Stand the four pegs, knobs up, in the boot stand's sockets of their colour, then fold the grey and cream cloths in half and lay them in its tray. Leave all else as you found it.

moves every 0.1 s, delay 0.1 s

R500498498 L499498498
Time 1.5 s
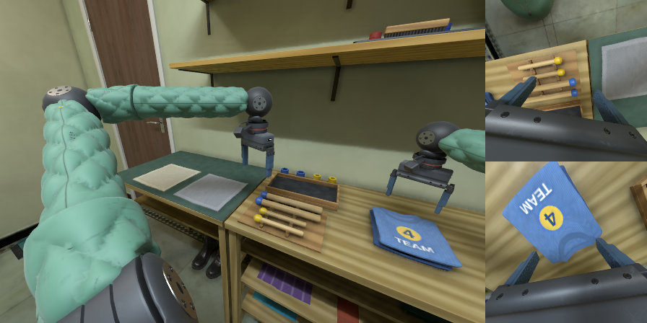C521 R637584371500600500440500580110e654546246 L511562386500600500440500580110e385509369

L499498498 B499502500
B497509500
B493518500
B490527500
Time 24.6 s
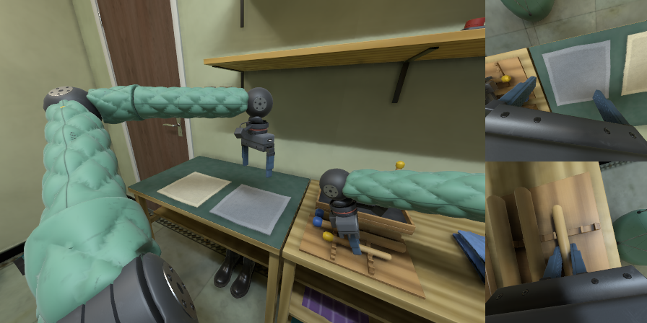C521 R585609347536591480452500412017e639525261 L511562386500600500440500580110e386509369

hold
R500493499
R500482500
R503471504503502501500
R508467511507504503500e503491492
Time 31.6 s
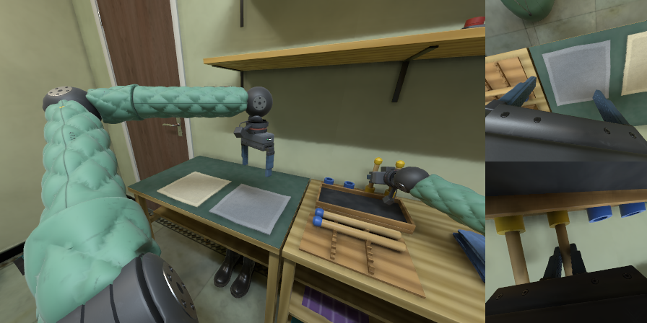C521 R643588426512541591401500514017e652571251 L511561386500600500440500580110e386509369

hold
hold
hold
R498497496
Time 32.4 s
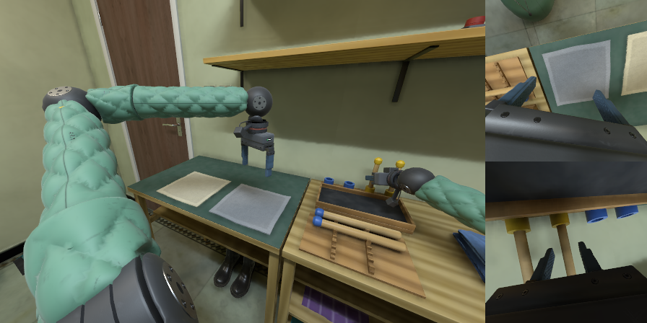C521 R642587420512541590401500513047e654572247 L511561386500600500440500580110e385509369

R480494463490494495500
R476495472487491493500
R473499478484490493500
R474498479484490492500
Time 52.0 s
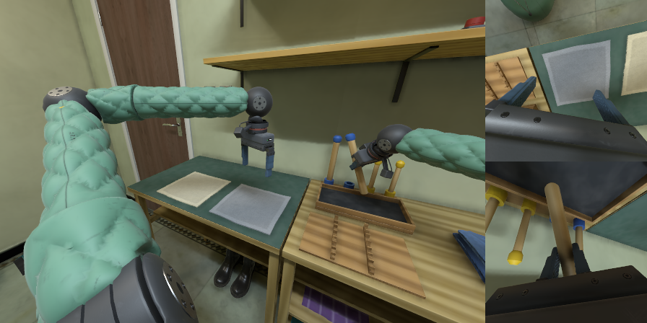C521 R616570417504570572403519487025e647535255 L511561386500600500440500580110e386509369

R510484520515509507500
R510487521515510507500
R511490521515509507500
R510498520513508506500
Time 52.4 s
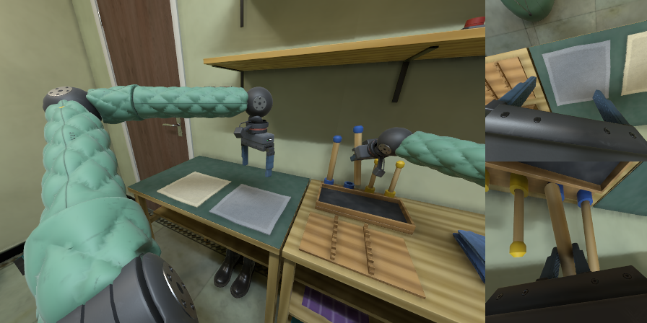C521 R621566426508554584400509503025e646539256 L511562386500600500440500580110e386509369

R511504518511507505500
R509509516509505504500e492524514
R508509513507504502500
R505505507504502501500
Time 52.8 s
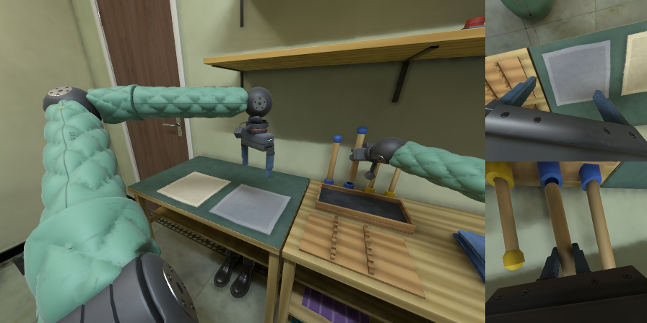C521 R625568434512543590401501513025e645548260 L511562386500600500440500580110e386509369

hold
hold
hold
hold
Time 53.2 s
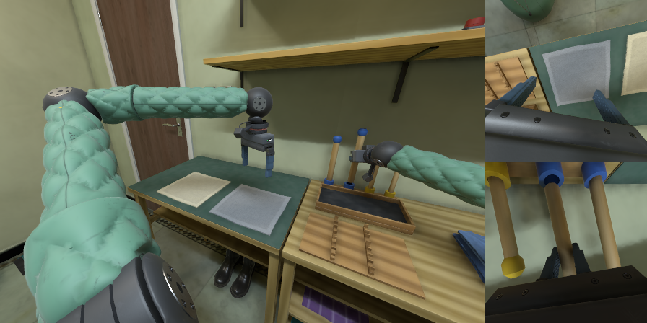C521 R626570436513541591401500514025e644551261 L511562386500600500440500580110e386509369

hold
R499500499
R498502499
R498503499
R499503498500501500500
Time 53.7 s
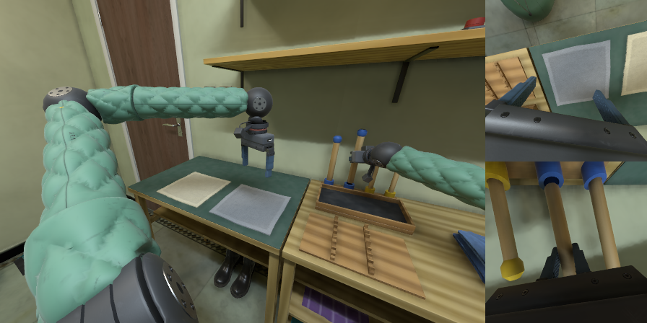C521 R625571436513541590401500514025e644551261 L511562386500600500440500580110e386509369

R499503498
R499504498
R499504499
R500504498
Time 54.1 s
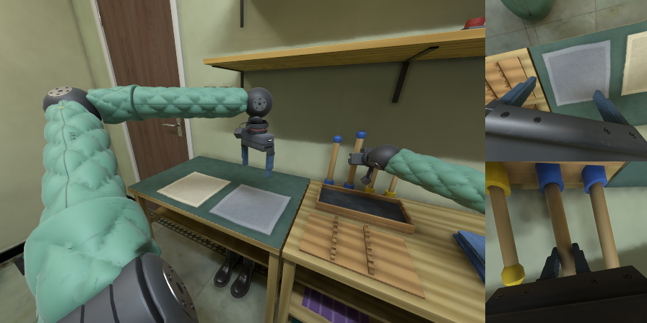C521 R625573436513541590401500514025e644553262 L511562386500600500440500580110e386509369

R500503498
R500503498
R499503499
R499504498
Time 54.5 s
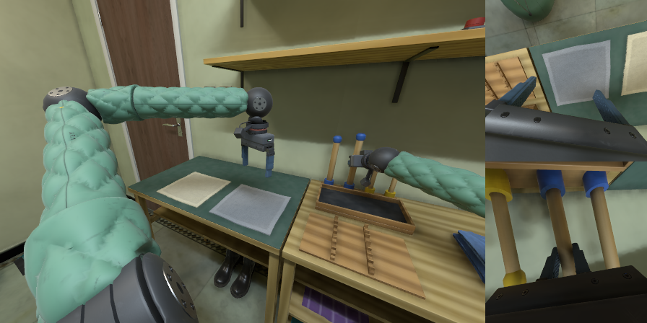C521 R625575436513541590401500514025e644554262 L511562386500600500440500580110e386509369

R500504498
R500504498
R500503498
R499503498
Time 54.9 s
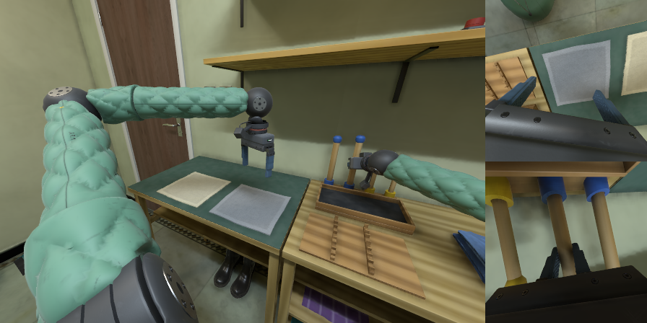C521 R625578436513541590401500514025e644556262 L511562386500600500440500580110e386509369

R499503498
R499504499
R500503499e495502506
R500503498
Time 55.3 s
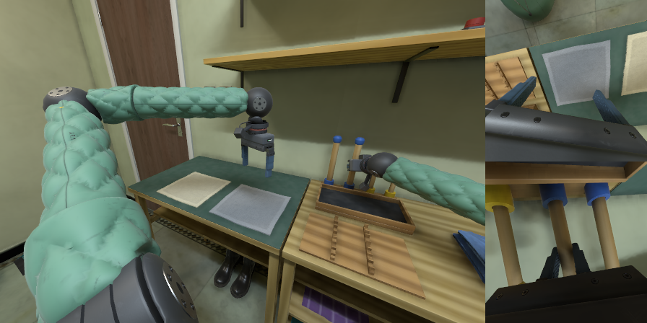C521 R625580436513541590401500514025e644558262 L511562386500600500440500580110e386509369

R500503498
R500504498
R500498499500500500500
hold
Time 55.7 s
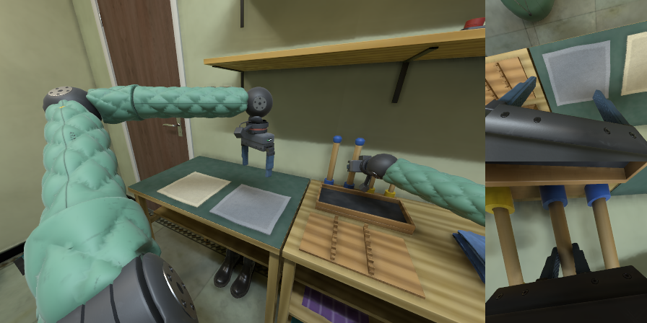C521 R626580436513540591401500514025e645558262 L511562386500600500440500580110e386509369

hold
hold
hold
hold
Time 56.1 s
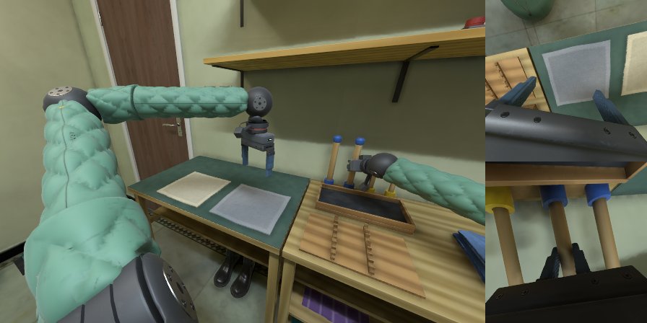C521 R625580436513540591401500515025e645558262 L511562386500600500440500580110e386509369

R499499498500500500522 L500499499500501500460
L504500504500504500460
R499498497 L509502510500508500460
R498495488 L514505517500512500460
R496493476499499500500 L518507521500516500460
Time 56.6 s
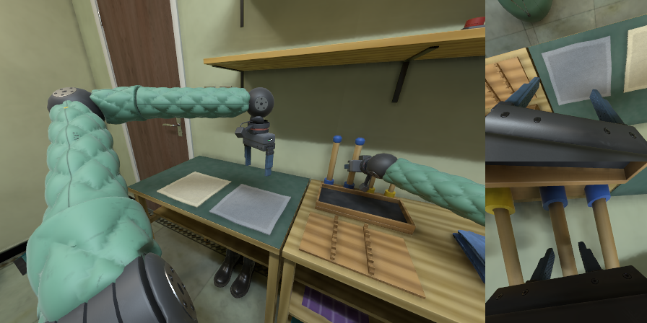C521 R625580435513540591401500515047e645558261 L513562388500600499445500583087e388509371

R491493464495498499500 L520507523501518500500
R486494461491496498500e512477481 L521507524501519500500
R481497471486494498500 L522507526501520499500
R480502485483492498500 L522508527500520499500
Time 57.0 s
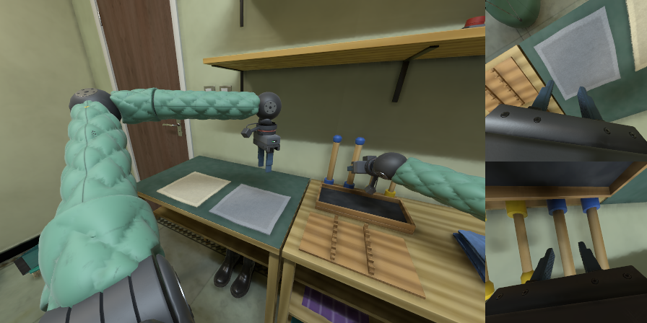C521 R622578423511546588401502512047e650553253 L520566398499600500466500594047e396509377

R479506493481491497500 L522509527500519500500
R481506493481491497500 L522509527500520500500
R482504493481492498500 L523507525501519499500
R481503492481491498500 L522507525501520499500
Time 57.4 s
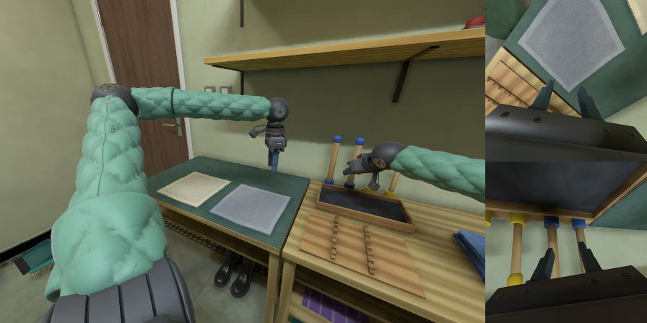C521 R614580419504566575400507499047e647542255 L530570410499600499494501600047e407506382

R480503493482491497500 L522506525501519500500
R481504492481492497500 L522507525500520500500
R481504492481492497500 L523507526500519499500
R482503492482492497500e473496528 L521508526501519499500
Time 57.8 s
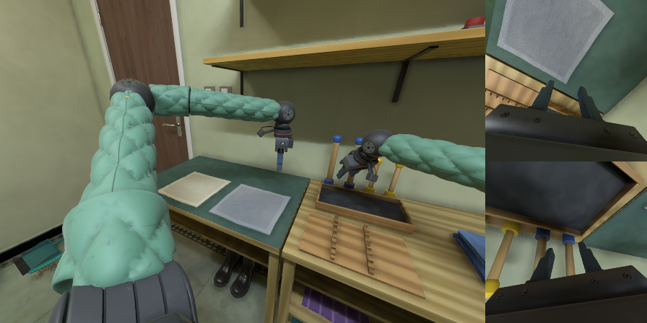C521 R605583416499585553402509483047e638537266 L540574422499600499526501597047e421503387

R482502492482492497500 L522507526501519499500
R482501492481492497500 L522507525501520500500
R482502492481492497500 L522507525501520500500
R483503492482492497500 L522507526501520500500
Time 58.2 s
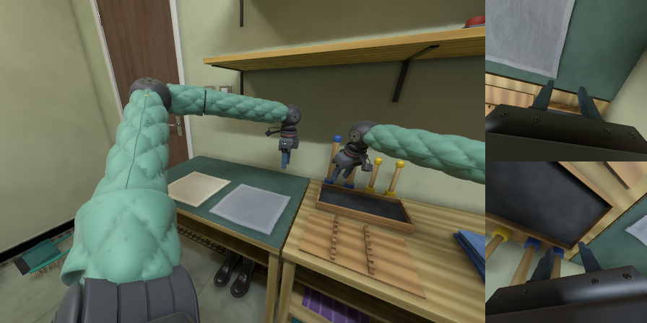C521 R599584414497595532404507471047e630534272 L548577432500600500548501588047e430502390

R484502492483492497500 L523507526500519499500
R486501492485493497500 L522508526500519499500
R488499493488494498500 L522507525501520499500
R492499495492496499500 L521507524501519500500
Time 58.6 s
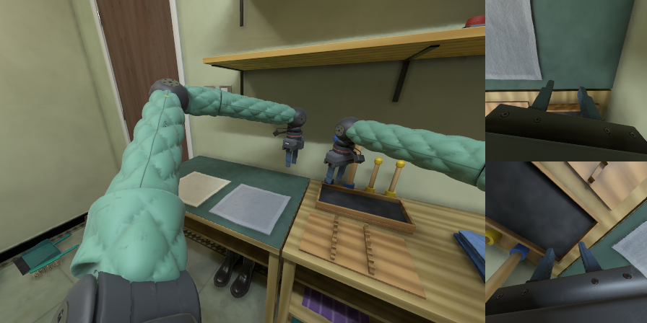C521 R592586411499600508409502460047e619534282 L557581443500600499570501571047e442503393

R495498496495498499500 L521506523501518500500
Re487504509 L518505520500515500500
L513503515500512500500
L510502511501509499500
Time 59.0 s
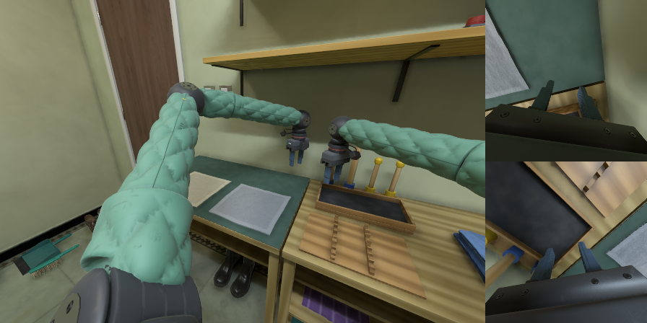C521 R590586410500600499410500456047e615533285 L566585453499600500586501551047e454505396

L505500505501505499500
hold
L500497499
hold
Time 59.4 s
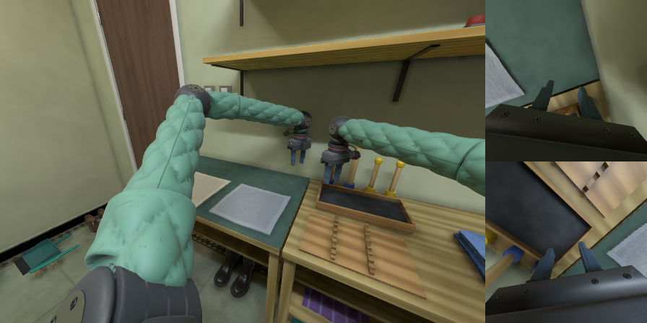C521 R590586410500600499410500456047e614533285 L568586456500600500590500544047e457506397

hold
hold
L499497497
L499496497
L499496497
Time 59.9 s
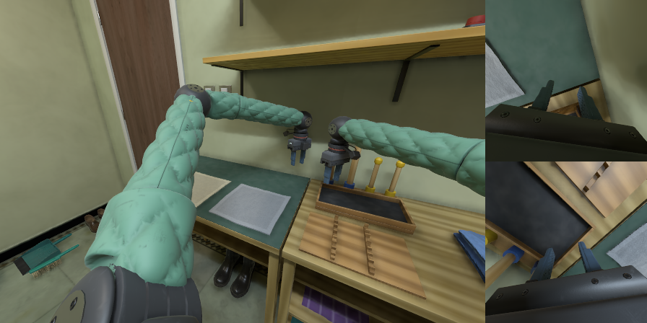C521 R590586410500600499410500456047e614533285 L568586456500600500590500544047e457506397

hold
hold
hold
B500500502
B500500509
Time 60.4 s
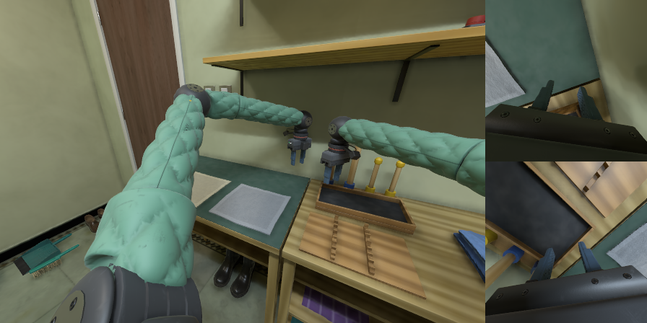C521 R590586410500600499410500456047e614533285 L568585456500600500590500544047e457506397

B500500521
B500501535
B500501549
B500501560
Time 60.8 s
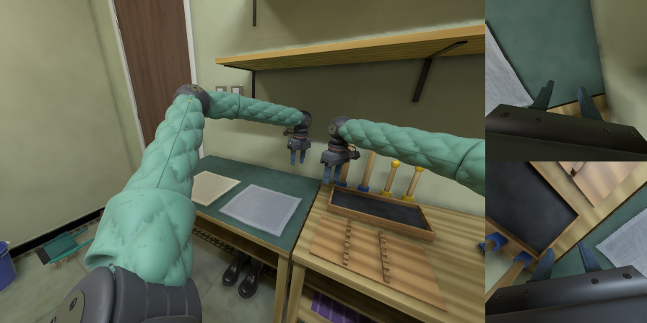C521 R590586410500600500410500456047e615533283 L568585456500600500590500544047e459506397

B500501570
R500498498 B499501574
B499501578
B499501579
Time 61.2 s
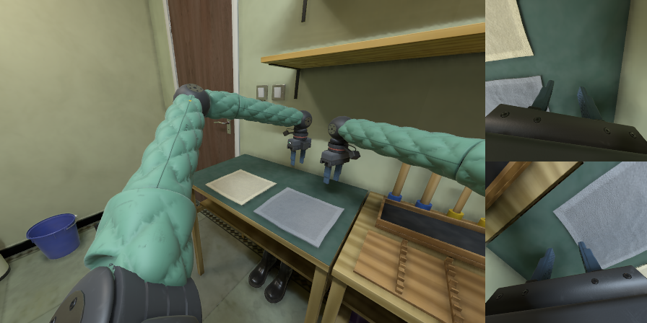C522 R590586410500600499410500456047e616533281 L568586456500600500590500544047e462506397

B500501578
B500501572
B500501566
B500501553
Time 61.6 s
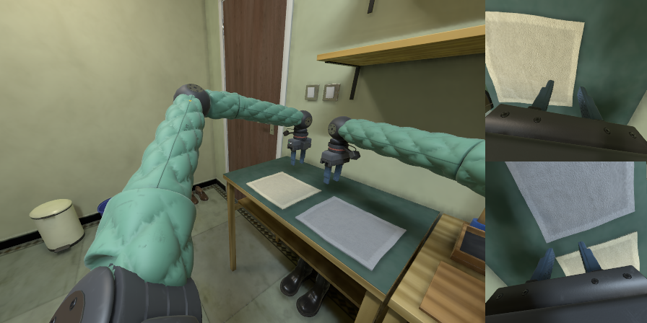C522 R590586410500600499410500456047e616533282 L568585456500600500590500544047e461506397

B500501543
B499501528
B499501515
hold
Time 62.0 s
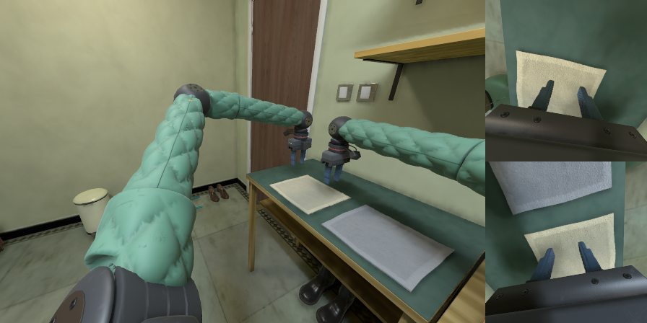C521 R591586410500600499410500456047e615533284 L569585456500600500590500544047e459506396

hold
hold
hold
hold
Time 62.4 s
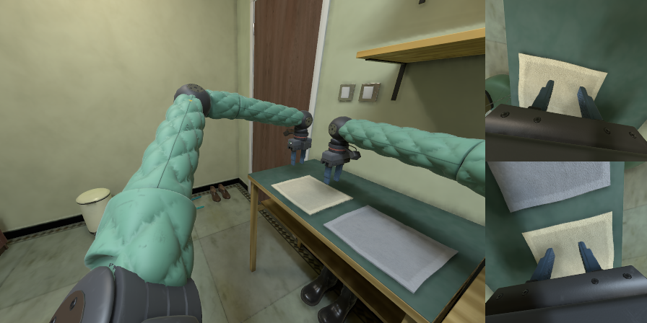C521 R590586410500600499410500456047e614533285 L568585456500600500590500544047e457506397

hold
hold
R500507497 L499507498
R500517496 L499518498
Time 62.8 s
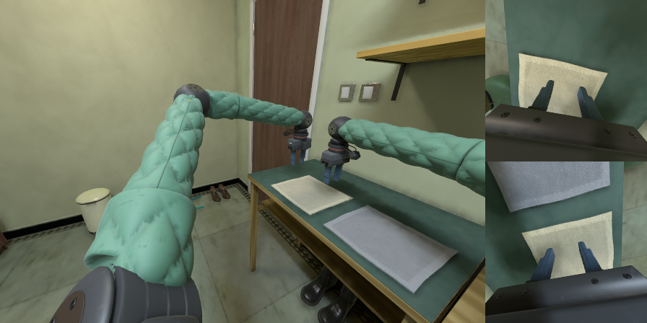C521 R590586410500600500410500456047e614533285 L568585456500600500590500544047e457506397

R500529496 L498529498
R500534497e498524506 L498534497
R500536496500499500500e498525506 L498537497500499500500
R500532496e497523506 L498533497
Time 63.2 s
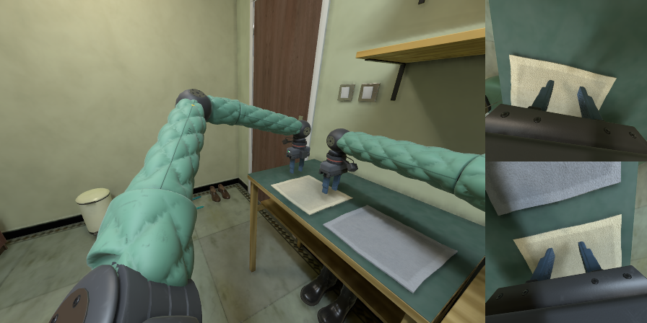C521 R590599409500600499410500456047e616539284 L568598455500600500590500544047e457509398

R500525497e495520506 L499525498
R500518497 L499517498
R500508498 L499508499
L499501499
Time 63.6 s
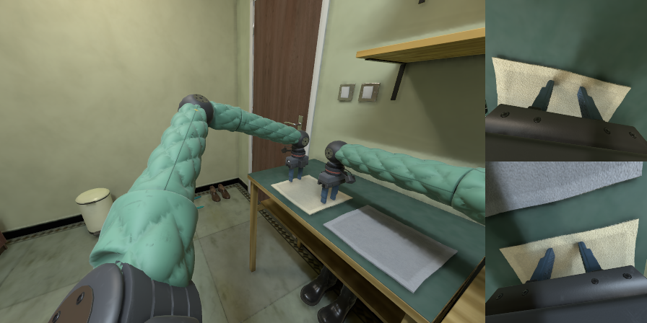C521 R590609408500600499410500456047e618544284 L567609455500600500590500544047e459513400

hold
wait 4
L499497499
hold
hold
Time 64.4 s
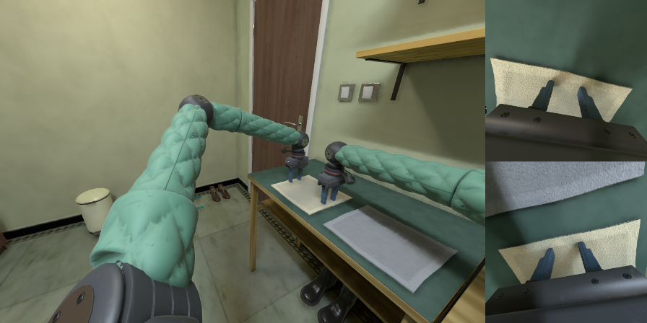C521 R590609408500600499410500456047e618544284 L567609455500600500590500544047e459514400

hold
R500501499501500500500 L500501499
R499505499 L499505499
R499507499 L499507498
R498505499 L499505498
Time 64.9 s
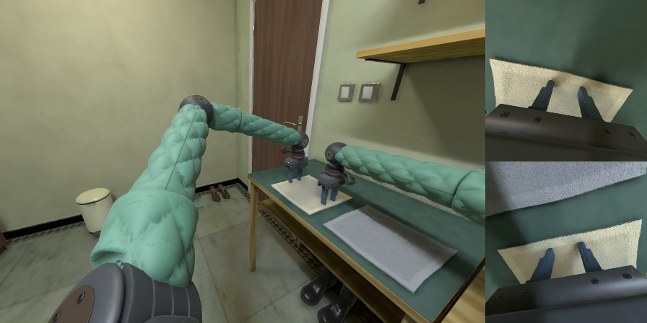C521 R590610408500600500410500456047e618545284 L567610455500600500590500544047e459514400

R499503499500499500497 L500502498501500500497
R499503499500499501496
R499502499500500501490 L500502498500500501490
hold
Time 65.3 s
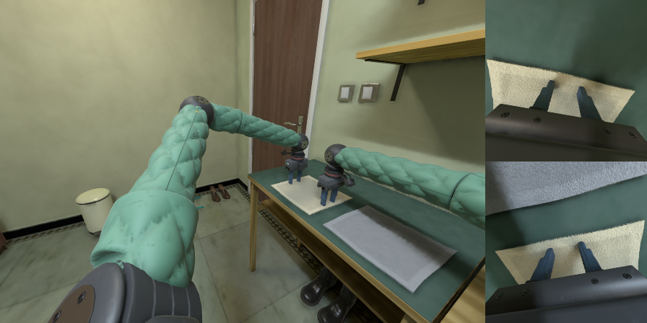C521 R591611409500600500411500455047e618546285 L567611456500600501590499544044e459515401

R499501499 L499501499500500500495
L499501499
R499501499500500500490 L499502499500500500491
L499501499
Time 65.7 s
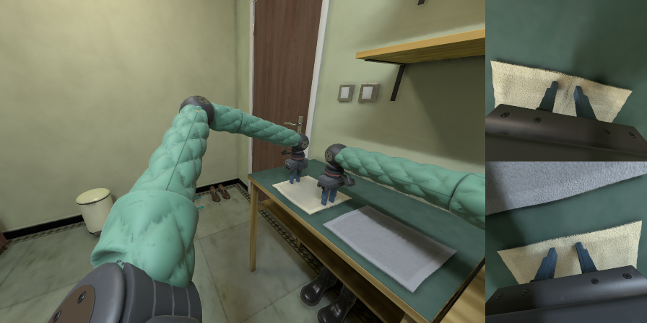C521 R590611409500600500411500455038e618546285 L567611456500600501590500544032e460514401

R499501499501500500490 L499501499500500500494
hold
R500501499500501500490 L499501499500500500492
R500501499500501500491
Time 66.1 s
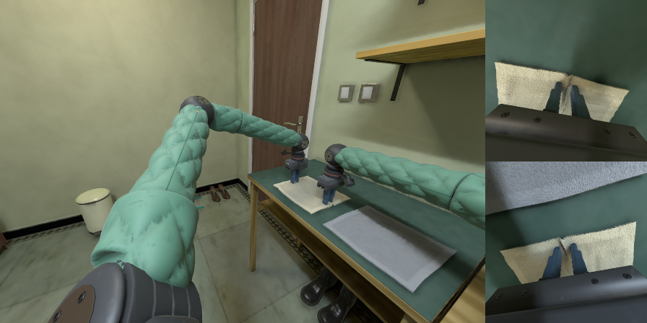C521 R590611409500600500411500455019e618546285 L567611456500600501590500544019e460515401

R500500498500500500497 L499501499500501500496
hold
R500501499500500500495
hold
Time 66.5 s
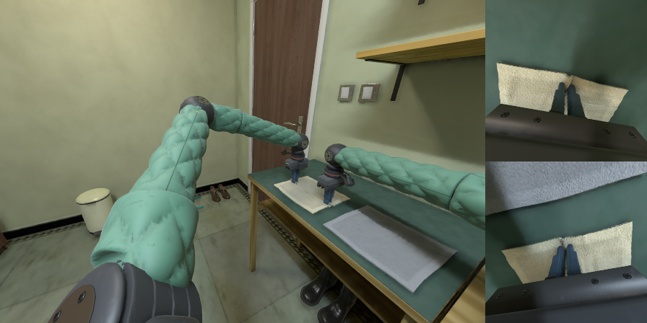C521 R590611409500600500410500456005e618546285 L567611456500600500590500544007e459515401

hold
hold
R500491499500501500490 L499492499
R500481499 L499481499
R499467498 L500467498500500500495
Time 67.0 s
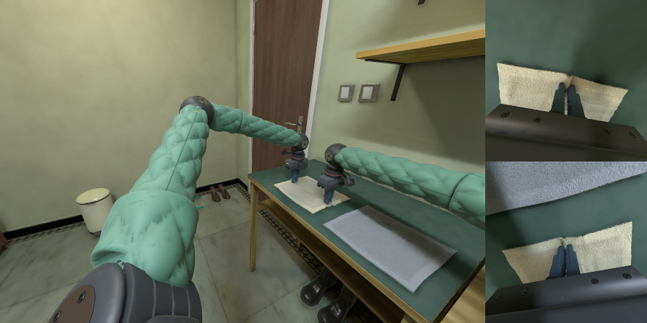C521 R590610409500600500410500456004e618546285 L567610456500600500590500544006e459514401

R498458497e490485505 L500456497
R499451498e487481505 L500450496
R499449499e484481507 L500448497
R499449499e484483507 L500449498
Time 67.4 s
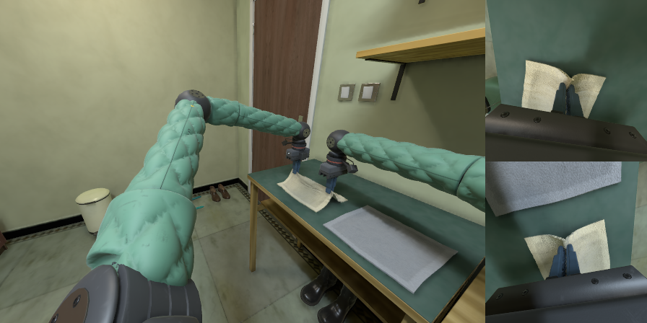C521 R590595409500600500410500457004e617538284 L567595455500600500590500544004e456509398

R500450499e484484506 L500450499
R501455499e483485507 L500454499
R500459498e483488508 L500459498
R499469498 L500469498
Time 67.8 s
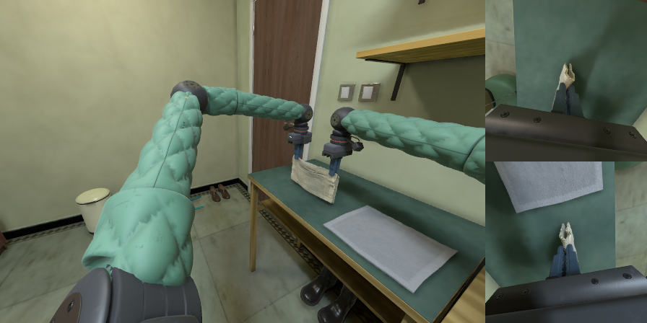C521 R590575409500600500410500457004e614528284 L567576455500600500590500544004e455503395

R499478498 L500478499
R499489499 L499487499
R500495499
hold
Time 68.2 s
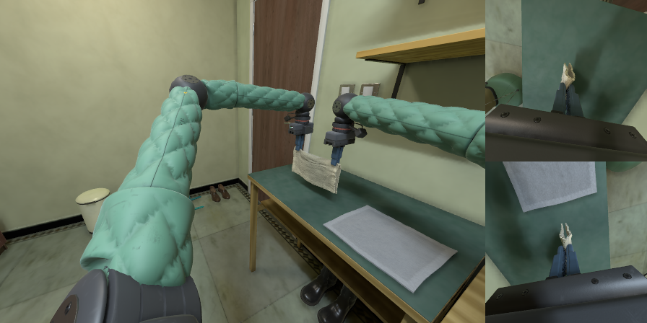C521 R590566409500600500410500457004e612523284 L568566455500600500590500544004e456500394

hold
L500498498
hold
R499498497
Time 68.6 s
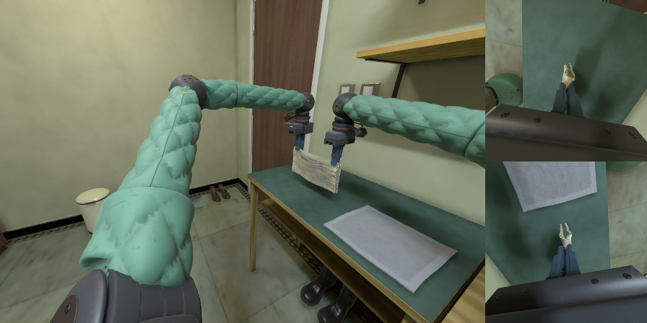C521 R590566409500600500410500457004e612523284 L567566455500600500590500544004e456500394

hold
hold
hold
hold
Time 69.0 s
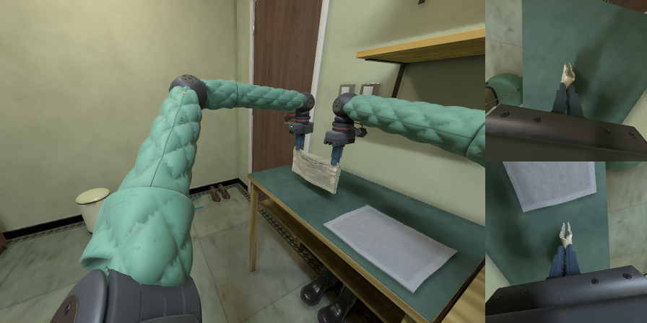C521 R590566409500600500410500457004e612523283 L568566455500600500590500544004e456500394

B500500496
B500500486
B500500471
L501498498500500501500 B500500456
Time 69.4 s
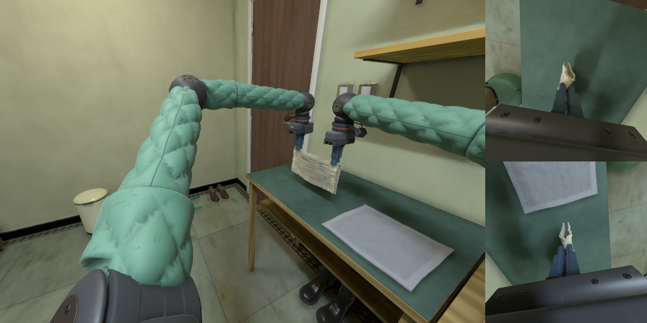C521 R590566409500600500410500457004e612523283 L568566455500600500590500544004e456500393

R502498497501500500500 B500500444
R500498498 B500500434
B500500427
B500500423
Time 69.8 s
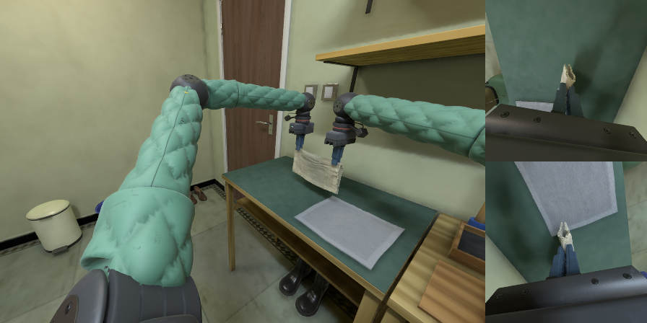C521 R590566408500600500410500456004e613523283 L568566455499600500590501544004e456499393

B500500423
B500500425
B500500433
B500500444
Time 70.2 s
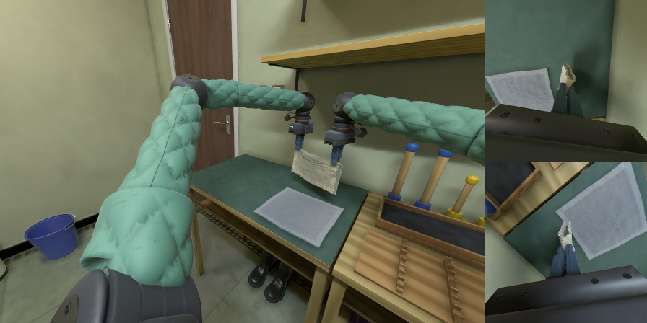C521 R590566409500600500410500456004e612523283 L568566455499600500590501544004e456499393

B500500454
B500500469
B500500484
hold
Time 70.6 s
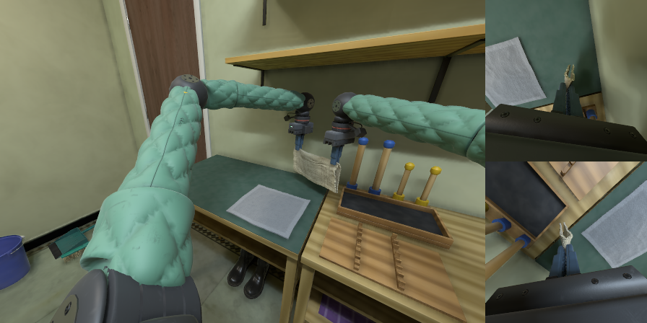C521 R589566409500600501410500456004e611523284 L567566455499600500590501544004e455500394

hold
hold
hold
B500500500
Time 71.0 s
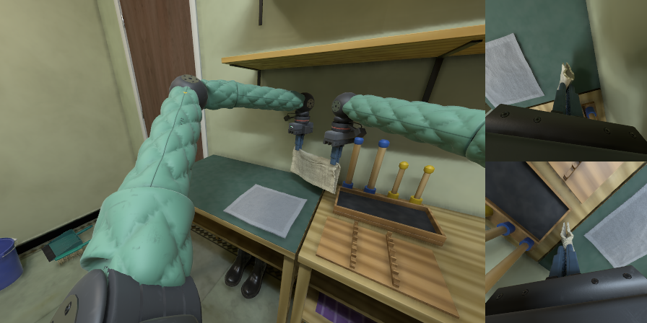C521 R589566409500600500410500456004e612523283 L567566455500600500590500544004e456500394

hold
R499498498
hold
hold
